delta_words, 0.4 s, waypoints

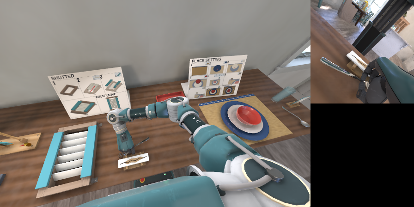R -133 647 131, 9 97 -20, 39 -22 -89, 0, tips 17 37 106, 19 54 107, 7 44 63, -10 41 56, -22 42 51. Base. Camera 666, 0 82 58, 100 0 0

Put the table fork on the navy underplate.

R up 28 tipnear 1 open 1t501503498i500497499m500500500r500502499l501499500 B500500500
